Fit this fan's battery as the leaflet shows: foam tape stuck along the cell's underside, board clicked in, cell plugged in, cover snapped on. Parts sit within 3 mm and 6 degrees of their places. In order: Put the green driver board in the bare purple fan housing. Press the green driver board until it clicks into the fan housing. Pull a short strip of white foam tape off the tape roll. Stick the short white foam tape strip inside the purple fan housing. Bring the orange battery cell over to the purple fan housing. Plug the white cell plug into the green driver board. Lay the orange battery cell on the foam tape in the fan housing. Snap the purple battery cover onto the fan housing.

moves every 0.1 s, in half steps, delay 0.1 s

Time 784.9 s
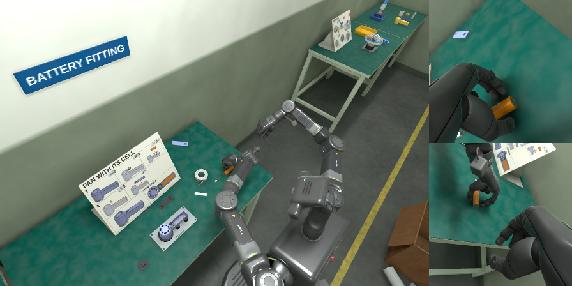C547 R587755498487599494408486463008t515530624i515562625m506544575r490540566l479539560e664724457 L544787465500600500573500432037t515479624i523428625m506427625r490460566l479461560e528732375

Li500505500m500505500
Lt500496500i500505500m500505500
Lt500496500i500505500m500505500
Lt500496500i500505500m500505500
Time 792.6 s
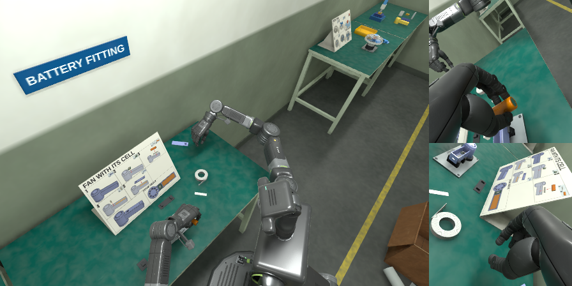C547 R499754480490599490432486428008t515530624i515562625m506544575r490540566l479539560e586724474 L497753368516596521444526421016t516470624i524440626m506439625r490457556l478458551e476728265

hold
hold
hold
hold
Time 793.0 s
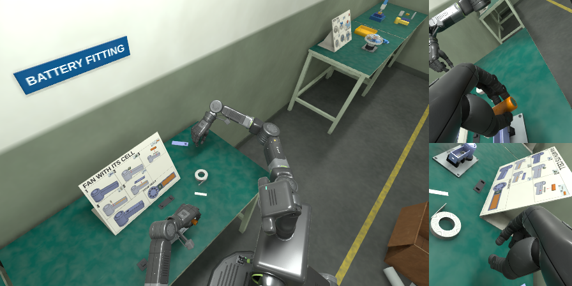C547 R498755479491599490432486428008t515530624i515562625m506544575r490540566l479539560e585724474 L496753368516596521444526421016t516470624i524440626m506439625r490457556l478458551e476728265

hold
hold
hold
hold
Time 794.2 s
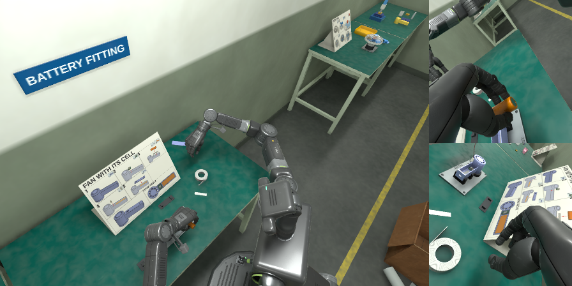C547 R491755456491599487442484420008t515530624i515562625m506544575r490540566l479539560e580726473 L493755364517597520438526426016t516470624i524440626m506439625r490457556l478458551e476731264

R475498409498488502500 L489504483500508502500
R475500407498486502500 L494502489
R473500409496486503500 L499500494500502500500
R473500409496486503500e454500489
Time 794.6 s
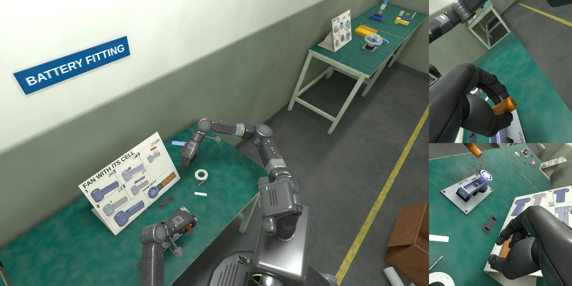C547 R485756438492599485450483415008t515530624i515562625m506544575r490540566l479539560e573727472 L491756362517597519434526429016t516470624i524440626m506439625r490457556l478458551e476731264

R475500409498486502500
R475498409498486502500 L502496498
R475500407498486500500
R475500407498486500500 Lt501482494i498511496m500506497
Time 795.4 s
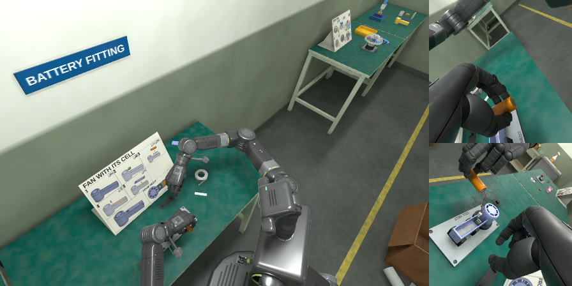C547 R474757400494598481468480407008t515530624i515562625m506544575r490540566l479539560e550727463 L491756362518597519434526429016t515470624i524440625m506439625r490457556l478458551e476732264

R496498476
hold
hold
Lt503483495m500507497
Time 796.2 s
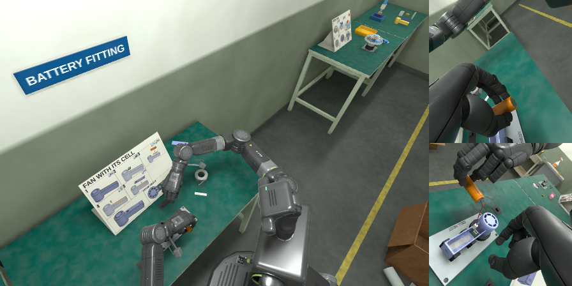C547 R473757396493598481470479407008t515530624i515562625m506544575r490540566l479539560e548727462 L491756362518597519434526429016t515470624i524440625m507439625r490457556l478458551e476732264

hold
R501512484492510503500
R501526467485520506500
R504534459481524509500
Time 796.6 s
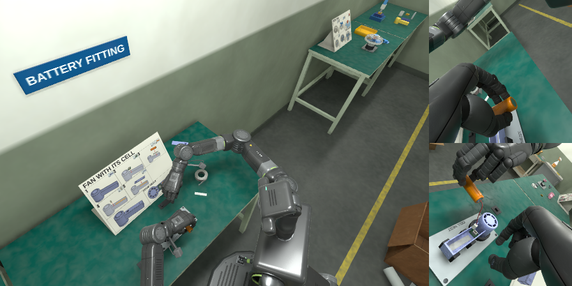C547 R473759393491597478466476409008t515530624i515562625m506544575r490540566l479539560e550730463 L491756362518597519434526429016t515470624i524440625m507439625r490457556l478458551e476732264

R504532459481526509500
R503532457483526509500
R502530461483524509500
R502518473489514506500
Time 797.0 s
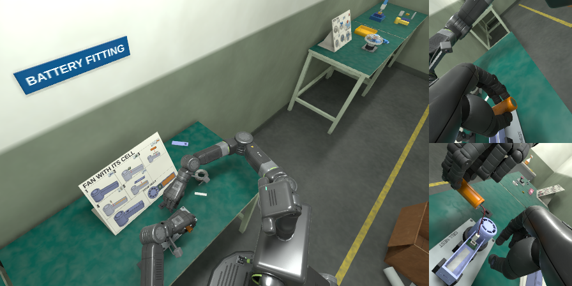C547 R472766385481593469452463420008t515530624i515562625m506544575r490540566l479539560e555735465 L491756362518597519434526429016t515470624i524440625m507439625r490457556l478458551e476732264

R502506489494506503500e504500501
hold
hold
hold
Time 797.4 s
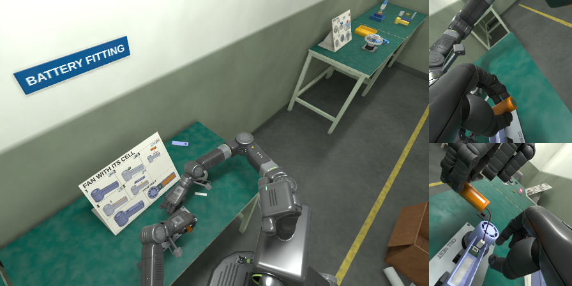C547 R472767382477591466449459424008t515530624i515562625m506544575r490540566l479539560e555735465 L491756362518597519434526429016t515470624i524440625m507439625r490457556l478458551e476732264

hold
Lt504483495
R502498500
hold
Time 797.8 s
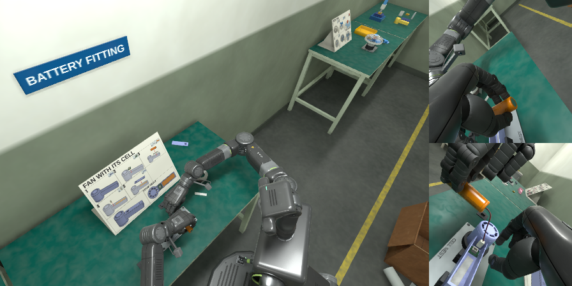C547 R472767382477591466449459424008t515530624i515562625m506544575r490540566l479539560e555735465 L491756362518597519434526429016t516470624i524440625m507439625r490457556l478458551e476732264

hold
R502498500
hold
R506498497
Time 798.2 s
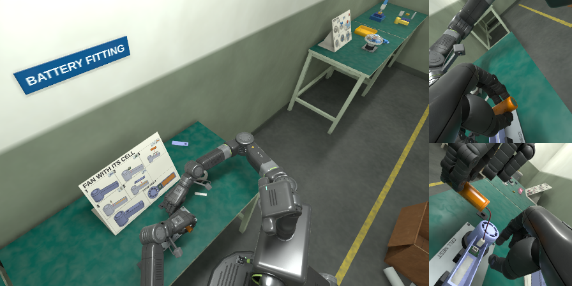C547 R472767383477591466449459424008t515530624i515562625m506544575r490540566l479539560e556735465 L491756362518597519434526429016t516470624i524440625m507439625r490457556l478458551e476732264

R513498490500496500500
R518498485502494500500
R520498483502494500500
R518498485
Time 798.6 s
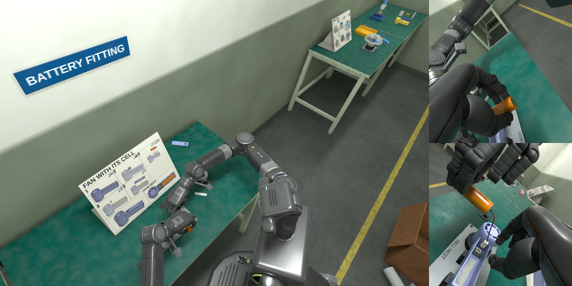C547 R475768381478591466451460423008t515530624i515562625m506544575r490540566l479539560e556735465 L491756362518597519434526429016t516470624i524440625m507439625r490457556l478458551e476732264

R514498488500498500500
R511498490500498500500
R509498492
R507498495
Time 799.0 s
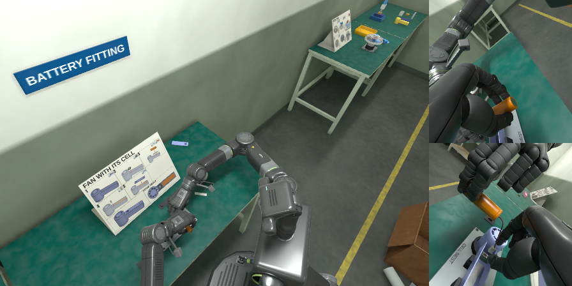C547 R477768379479592466453460422008t515530624i515562625m506544575r490540566l479539560e556735465 L491756362518597519434526429016t516470624i524440625m507439625r490457556l478458551e476732264

hold
hold
hold
hold
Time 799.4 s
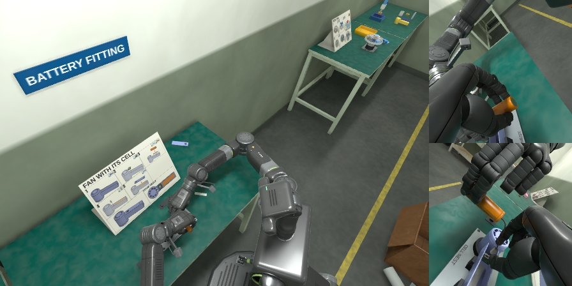C547 R478768378479592466453460422008t515530624i515562625m506544575r490540566l479539560e556735465 L491756362518597519434526429016t516470624i524440625m507439625r490457556l478458551e476732264

Rt499505500i500496500
hold
Rt500505500
Rt500504500i500496500
Rt500504500i500496500
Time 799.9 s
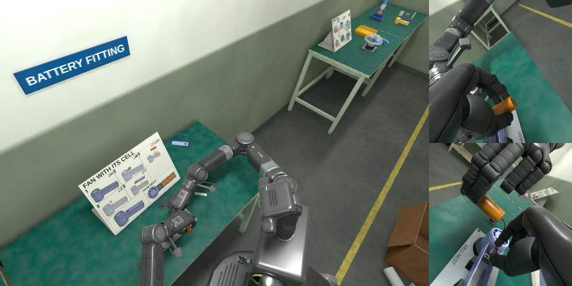C547 R478768378479592466453460422001t515535624i516559625m506544575r490540566l479539560e556735465 L491756362518597519434526429016t516470624i524440625m507439625r490457556l478458551e476732264

Rt500504500i500496500
Rt500504500i500495500
Rt500505500
Rt500500499i501494499
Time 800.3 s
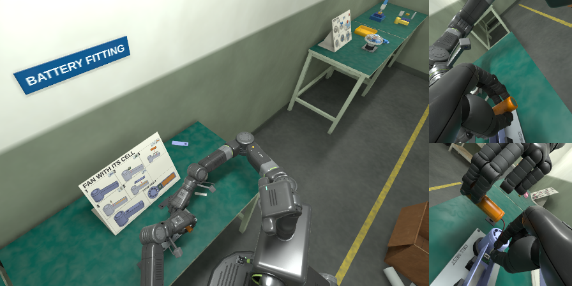C547 R478768378479592466453460422000t515539625i516555626m506544575r490540566l479539560e556735465 L491756362518597519434526429016t516470624i524440625m507439625r490457556l478458551e476732264

Rt500499500i501494499
Ri501494499
Ri501495499
Rt500504499i500497499m500500499r500500499 Lt502482495
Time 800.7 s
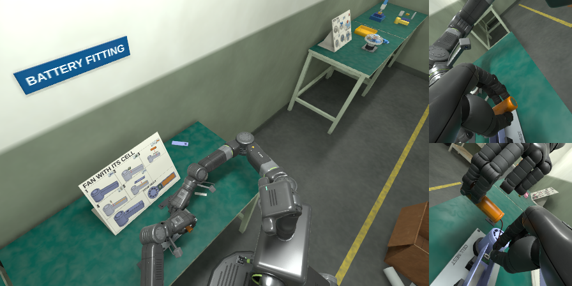C547 R478768378479592466453460422000t515537625i517551625m506544575r490540566l479539560e556735465 L491756362518597519434526429016t516470624i524440625m507439625r490457556l478458551e476732264

Rt501510497i501493497m500500497r500500498l500500498
Ri501492497r500500497
Rt501509497m500500497r500500497l501500497
Rm500500497r500500497
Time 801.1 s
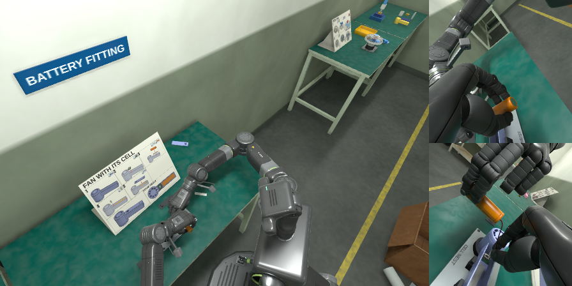C547 R478768378479592466453460422000t515540624i517550625m506544572r490540564l479539558e556735465 L491756362518597519434526429016t516470624i524440625m507439625r490457556l478458551e476732264

Rm500500497r500500497l501501497
Rm500500497r500500497
R502498500498502502500m500500497r500500497l500500498 L502500500
R500500498493512505500m500500497r500501498l500500498 L502508498498500502500
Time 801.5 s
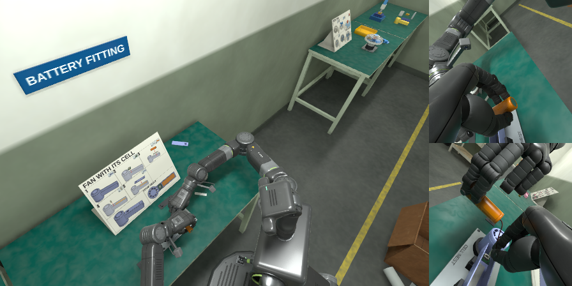C547 R478768378479591465453460422000t515540624i517549625m506544568r490540561l479540555e556735466 L491756362518597519434526429016t516470624i524440625m507439625r490457556l478458551e476732264

R498504498485522506500m500500497r500501498 L503518495497500505500
R498508498481528509500l500501499 L503524493497498505500
R498508498479530509500m500501498r500501499l500501499 L503524495497498505500
R499506494481528509500 L503522495495500505500
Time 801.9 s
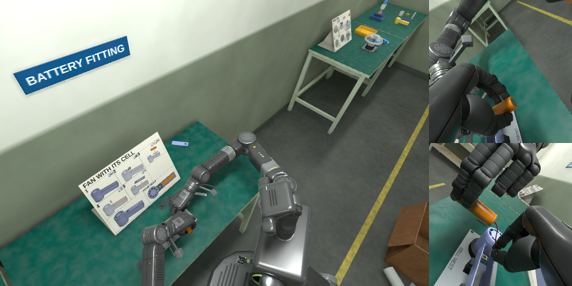C547 R476769378469586461444450435000t515540624i517549625m506544565r490541559l479540553e561736467 L491760361515597517434523428016t516470624i524440625m507439625r490457556l478458551e477733263

R501504494481524509500r499501499l500501499 L503520495495500505500
R499504494483524509500r499501499 L503522493497500505500
R497508496483524509500 L503524493497500505500e501502494
R495508497489518508500 L503516495e500498498
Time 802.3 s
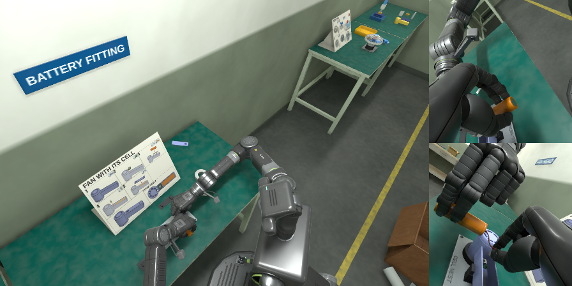C547 R476770377456579457437439452000t515540624i517549625m506545564r490542558l478541552e566752465 L491765360512598514433519428016t516470624i524440625m507439625r490457556l478458551e477734263

R493508497
R493506495
R495508495
R497508494
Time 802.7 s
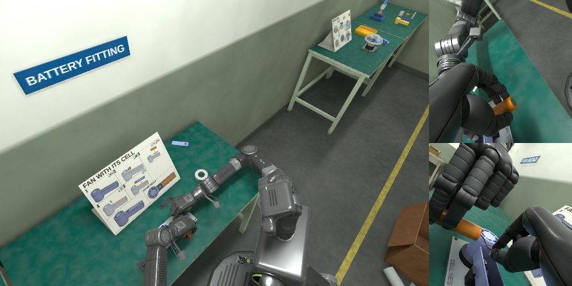C547 R474772376452576456436436458000t515540624i517549625m506545564r490542557l478541552e567757463 L492767360511598513433518428016t516470624i524440625m507439625r490457556l478458551e477733263

R497508494
R497506496
hold
hold
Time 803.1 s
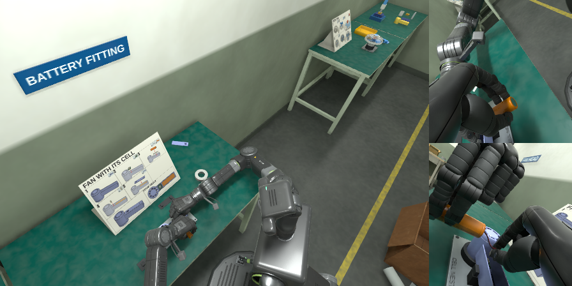C547 R473774376452576456436436458000t515540624i517549625m506545564r490542557l478541552e566758462 L491767360512598513433518428016t516470624i524440625m507439625r490457556l478458551e477733263

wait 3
R499500496498498498500 L500502500
R497502496498496498500 L498506500
R495504497498494498500 L498508500
R498506498498494498500 L498508500498500500500
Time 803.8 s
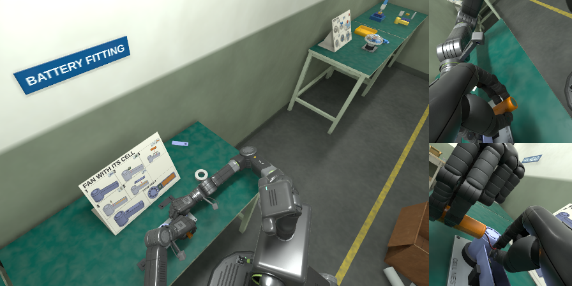C547 R473774375453576455436436458000t515540624i517549625m506545564r490542557l478541552e565757463 L491768360512598513433518428016t516470624i524440625m507439625r490457556l478458551e477734263

R500504498500496498500 L498508500
R502506500500498498500 L498506500
R502506500 L500504498
R502506500
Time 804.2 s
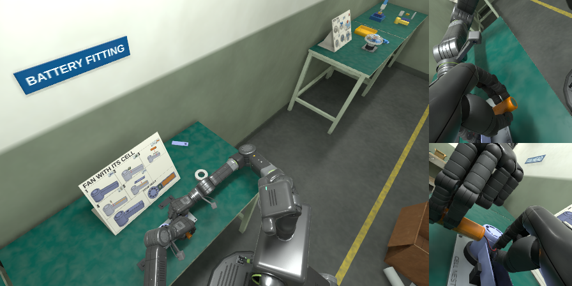C547 R472776375456576453436436457000t515540624i517549625m506545564r490542557l478541552e564755463 L490770360512599512433517427016t516470624i524440625m507439625r490457556l478458551e477735263

R502504498
R502506498
R502506498
R502508500
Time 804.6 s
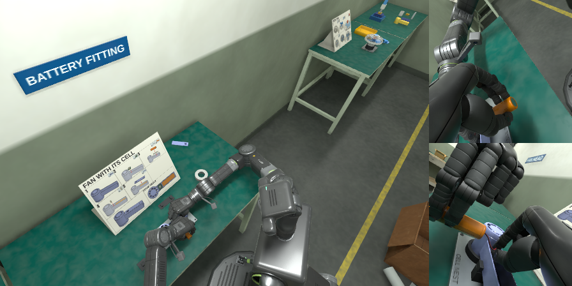C547 R472777375456576453436436457000t515540624i517550625m506545564r490542557l478541552e564755463 L490770360511599512433517428016t516470624i524440625m507439625r490457556l478458551e477735263

R500508500
R500510500
R500512498
R502514498
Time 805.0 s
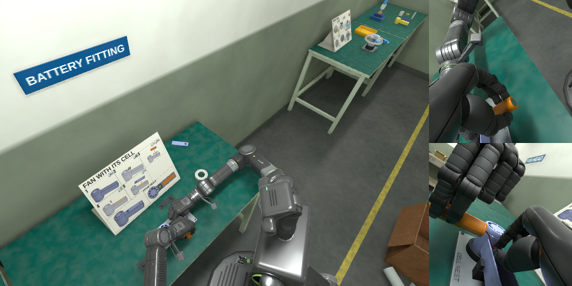C547 R472778375455576452437436457000t515541624i517550625m506545564r490542557l478541552e564756463 L490770360511599512433517427016t516470624i524440625m507439625r490457556l478458551e477735263

hold
hold
hold
R500508498505500495500
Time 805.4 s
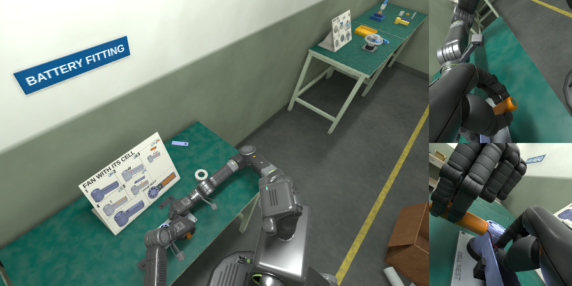C547 R472778375455576452437435457000t515542624i517551625m506545564r490542557l478541552e565756463 L490770360511599512433517427016t516470624i524440625m507439625r490457556l478458551e477735263

R500504498511500490500
R500502498516500485500
R500502498516500485500
R500504498516500485500
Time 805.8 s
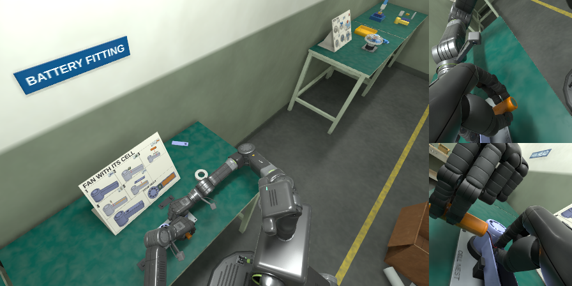C547 R472778375461582458433443452000t515541624i517551625m506545564r490542557l478541552e561751463 L490770360512599512433517427016t516470624i524440625m507439625r490457556l478458551e477735263

R502502498516500485500
R502504498513500490500
R502506498
R502508500
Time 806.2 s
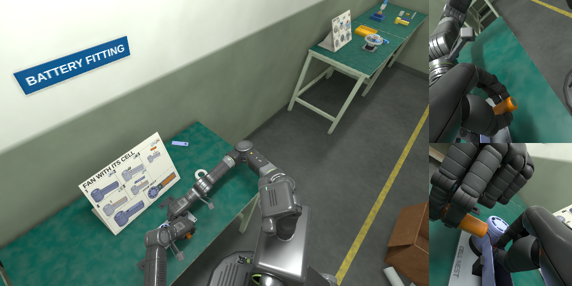C547 R472778375467588465429452448000t515541624i517551625m506545564r490542557l478541552e557748463 L490770360512599512433517427016t516470624i524440625m507439625r490457556l478458551e477735263

R502510500
R502512500
R502512500
R502498500500500500500
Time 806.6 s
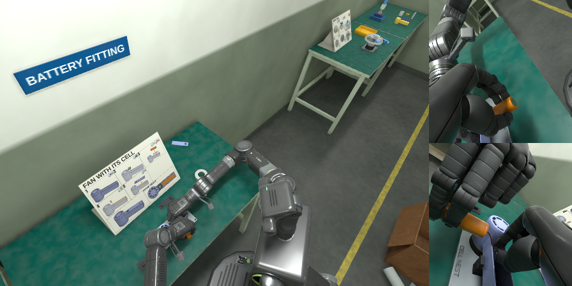C547 R472778375467587465429452448000t515541624i517551625m506545564r490542557l478541552e557748463 L490770360511599512433517427016t516470624i524440625m507439625r490457556l478458551e477735263

hold
hold
hold
hold
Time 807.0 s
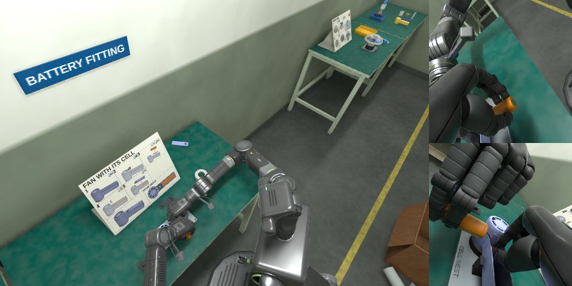C547 R472778375467587465429452448000t515541624i517551625m506545564r490542557l478541552e557748463 L490770360512599512433517428016t516470624i524440625m507439625r490457556l478458551e477735263

hold
R502498500502502498500 Lt503481494i498510497m499506498
R504496501t501503499i501496498m500499502r500500502l501500501
R504494501t501497500i500504500m500499507l500500503
R505492503t500493501i499509500m500499508r500500505l500499504
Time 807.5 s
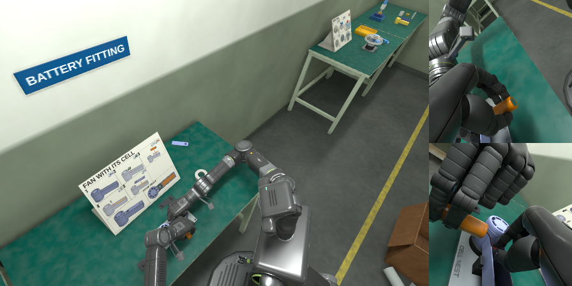C547 R473778375467588466428453448000t515541624i517551625m506544565r490542558l479541553e557747463 L490770360512599512433517427016t516470624i524439626m506439625r490457556l478458551e477735263

R505490503t501492501i499509500m500499507r500499504l501498506
R507488505t500494501i499507500l501498504
R507486505i499503500m500500502r500500502l501499503
R505482507t500499500r500500502
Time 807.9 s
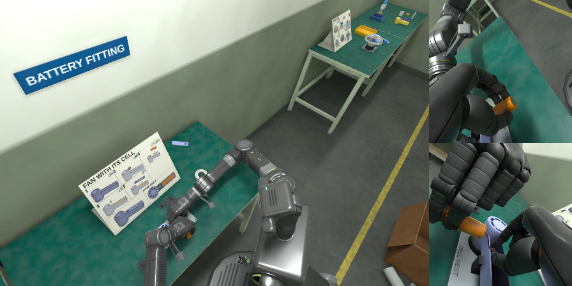C547 R473776376467588466428453448003t515533625i516560625m506543573r490541563l479539558e558746464 L490770360511599512433517427016t516470624i524439626m506439625r490457556l478458551e477735263

R502478512r500500502l500500501
R499474520
R502470536r500499501
R509466553r500499501 L502498502498498500500
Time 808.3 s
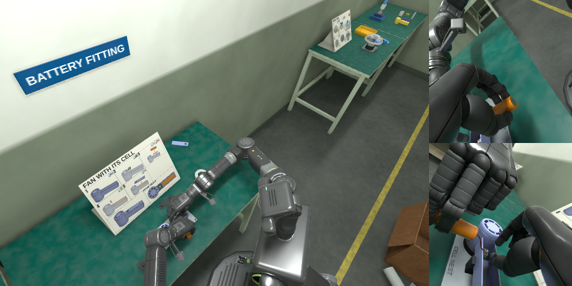C547 R473772379467588466428453448004t515533625i515561625m506543574r490541565l479539559e561741466 L490770360512599512433517427016t516470624i524439626m506439625r490457556l478458551e477735263

R515464568 L504494510490488502500
R521468578502498500500 L503492518480476503500
R523476569507494495500 L504492524476470504500
R523482557513488492500 L504492524476468504500
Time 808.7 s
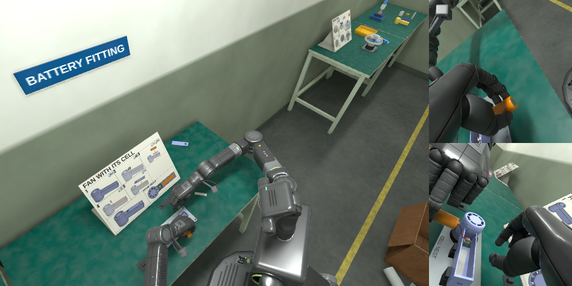C547 R477766394468589467429454447004t515533625i515561625m506543574r490540566l479539559e571733471 L490769362509599504442509419016t516470624i524439626m506439625r490457556l478458551e475730267

R524488547520482487500 L503492522482468503500
R527492542524478484500 L503494522490464502500
R528494536526476484500 L505494521496462501500e499474506
R527498530528476483500 L505494521498460500500e499474504
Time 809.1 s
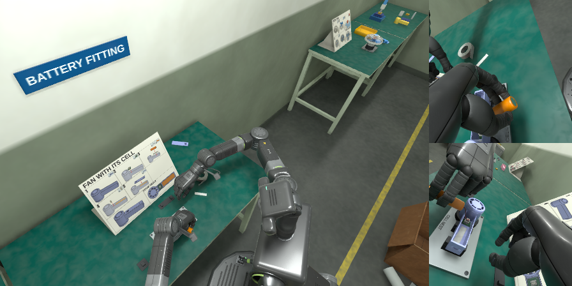C547 R482764404480595476433469433004t515533625i515561625m506543574r490540566l479539559e573730472 L491769367508600495463498407016t516470624i524439626m506439625r490457556l478458551e474724271

R524500526528476483500e481478497 L505494521500460500500e499476504
R524500526526476484500 L503496520500460500500
R524498526526476484500 L501496520500460500500
R524498524526478484500 L501496520500460500500
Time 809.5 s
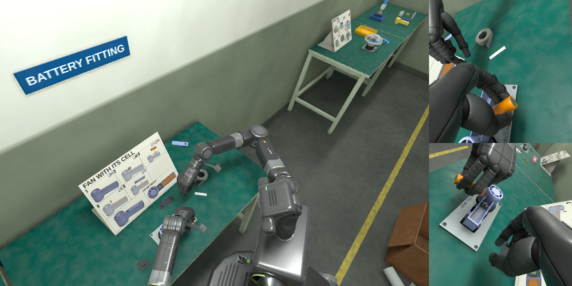C547 R488765411494599492443490418004t515533625i515561625m506543574r490540566l479539559e570726471 L491768372510599497491498400016t516470624i524439626m506439625r490457556l478458551e474720273

R514498514517486489500 L500496522502460502500
L498496523502460502500
R502498500 L496498523500460500500
L494498523500460500500
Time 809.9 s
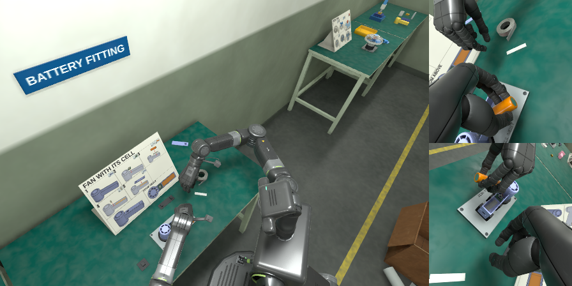C547 R490765414500600501450501413004t515533625i515561625m506543574r490540566l479539559e568725471 L491768377510600500519498402016t516470624i524439626m506439625r490457556l478458551e474716277

L493500521500458500500e499484533
L493500519500458500500
L491500518500460500500
L486500516500460500500
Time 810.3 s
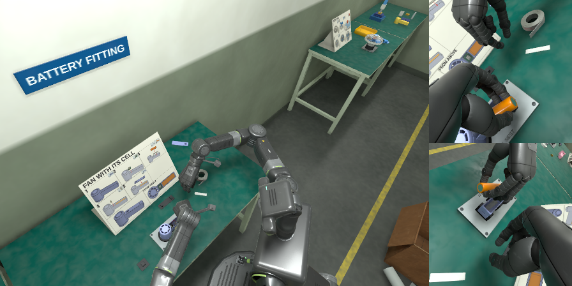C547 R490765415500600501450501413004t515533625i515561625m506543574r490540566l479539559e568725471 L489768382510599503546498411016t516470624i524439626m506439625r490457556l478458551e473714284

L486502516500460502500
L484502515500460502500t502483494
L484502515500460500500
L486502512500462500500
